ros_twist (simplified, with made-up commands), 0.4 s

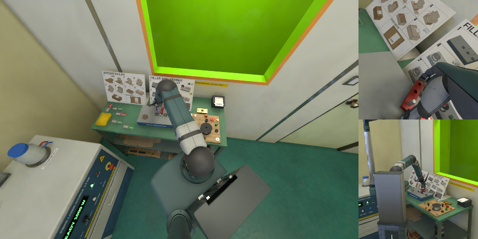R 726 -119 925, 2 8 -100, 95 -32 0, 60, tips 15 -5 124, 15 98 125, 6 43 74. Base. Head -35 56. Camera -1 132 1797, 46 -32 -83, -57 -82 0

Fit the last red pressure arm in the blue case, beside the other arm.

twist: {linear: {x: 0.000, y: 0.001, z: 0.000}, angular: {x: 0.00, y: 0.00, z: 0.00}}
gripper: {position: 0.052}
thumb: {thumb_x: 0.000, thumb_y: 0.015, thumb_z: 0.000}
index: {index_x: 0.000, index_y: -0.013, index_z: 0.000}
middle: {middle_x: 0.000, middle_y: 0.000, middle_z: 0.000}
cmd_vel: {linear: {x: 0.000, y: 0.000}, angular: {z: 0.000}}
head: {pan: 0.00, tilt: 0.00}
